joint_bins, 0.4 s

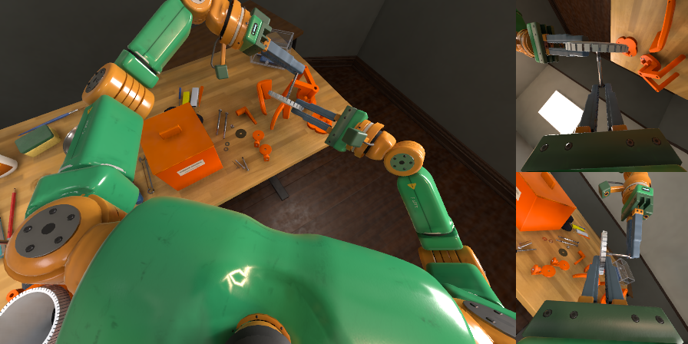R joints 25 39 -29 117 -101 39 -71, 427 1 182, 48 86 -19, 70 -24 67, 9. L joints 80 33 -60 64 115 -69 -5, 498 30 224, 21 -83 -53, 58 54 -62, 11. Torso joints 856. Camera 111 15 501, 38 10 -92, 26 -97 0

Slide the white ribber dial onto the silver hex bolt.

129 128 128 128 128 129 128 0 128 129 130 135 125 128 118 0 128
